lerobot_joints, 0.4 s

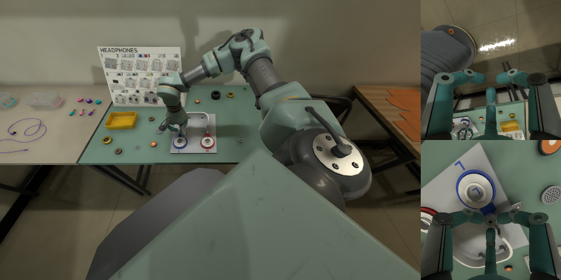R joints 94 39 -117 100 -113 77 -130, 496 -220 38, 0 0 -100, 98 -19 0, 25, tips 0 -21 132, 18 10 132, -18 10 132. L joints 74 80 -60 135 -127 128 74, 314 370 199, 0 0 -100, 42 91 0, 22, tips 0 19 133, 17 -10 132, -17 -9 133. Torso joints 360. Base. Head -41 55. Camera 79 -46 583, 42 -37 -82, -66 -75 0
{"right_j1.pos": 94.1, "right_j2.pos": 39.0, "right_j3.pos": -117.0, "right_j4.pos": 99.8, "right_j5.pos": -112.7, "right_j6.pos": 77.0, "right_j7.pos": -130.4, "right_grip.pos": 18, "right_thumb_x.pos": 0.0, "right_thumb_y.pos": -20.9, "right_thumb_z.pos": 132.1, "right_index_x.pos": 17.7, "right_index_y.pos": 10.1, "right_index_z.pos": 132.1, "right_middle_x.pos": -17.9, "right_middle_y.pos": 10.0, "right_middle_z.pos": 132.5, "left_j1.pos": 74.3, "left_j2.pos": 80.3, "left_j3.pos": -60.1, "left_j4.pos": 134.5, "left_j5.pos": -127.2, "left_j6.pos": 127.6, "left_j7.pos": 73.8, "left_grip.pos": 16, "left_thumb_x.pos": 0.0, "left_thumb_y.pos": 19.1, "left_thumb_z.pos": 132.6, "left_index_x.pos": 16.7, "left_index_y.pos": -9.5, "left_index_z.pos": 132.4, "left_middle_x.pos": -16.7, "left_middle_y.pos": -9.3, "left_middle_z.pos": 132.9, "t1.pos": 360.2, "forward.pos": 0.0, "left.pos": 0.0, "turn_left.pos": 0.0, "pan.pos": -41.2, "tilt.pos": 55.4}

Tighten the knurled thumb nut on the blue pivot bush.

{"right_j1.pos": 93.9, "right_j2.pos": 39.0, "right_j3.pos": -116.9, "right_j4.pos": 99.8, "right_j5.pos": -112.9, "right_j6.pos": 77.1, "right_j7.pos": -129.8, "right_grip.pos": 13, "right_thumb_x.pos": 0.0, "right_thumb_y.pos": -16.4, "right_thumb_z.pos": 132.1, "right_index_x.pos": 14.2, "right_index_y.pos": 8.2, "right_index_z.pos": 132.1, "right_middle_x.pos": -13.9, "right_middle_y.pos": 8.0, "right_middle_z.pos": 132.4, "left_j1.pos": 74.3, "left_j2.pos": 80.3, "left_j3.pos": -60.1, "left_j4.pos": 134.5, "left_j5.pos": -127.2, "left_j6.pos": 127.6, "left_j7.pos": 73.8, "left_grip.pos": 16, "left_thumb_x.pos": 0.0, "left_thumb_y.pos": 18.1, "left_thumb_z.pos": 132.7, "left_index_x.pos": 16.8, "left_index_y.pos": -9.6, "left_index_z.pos": 132.4, "left_middle_x.pos": -16.4, "left_middle_y.pos": -9.1, "left_middle_z.pos": 132.8, "t1.pos": 360.2, "forward.pos": 0.0, "left.pos": -0.2, "turn_left.pos": 0.0, "pan.pos": -41.0, "tilt.pos": 55.4}
